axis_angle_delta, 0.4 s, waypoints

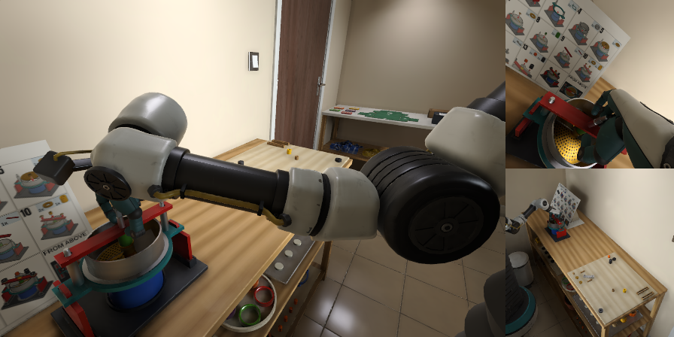R 603 -252 151, 2 2 -100, 86 -52 1, 23, tips 16 20 107, 17 72 107, 6 44 67, -10 41 59, -22 40 53. Base. Camera 352 65 425, 7 -91 -41, -100 -9 2

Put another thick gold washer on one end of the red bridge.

position: 0.0 0.0 7.1; rotation: -0.04 -0.81 0.58 0.1; gripper: 2.2; thumb: 0.0 0.0 -0.1; index: -0.1 0.0 0.0; middle: 0.0 0.0 0.7; ring: 0.0 -0.1 0.7; little: 0.1 -0.1 0.5
base: 0.0 0.0 0.0
